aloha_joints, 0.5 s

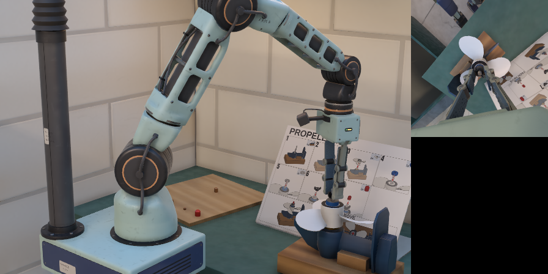R joints 55 22 34 104 -14 59 -164, 440 -213 224, -1 0 -100, 52 86 0, 27. Torso joints 383. Base. Camera -878 -900 744, 75 61 -26, 63 -77 0
[0.953, 0.393, 0.589, 1.807, -0.252, 1.026, -2.863, 0.19, 0.383, 0.000, 0.000, 0.000]

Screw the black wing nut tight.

[0.953, 0.393, 0.589, 1.807, -0.252, 1.026, -2.862, 0.07, 0.383, 0.000, 0.000, 0.000]
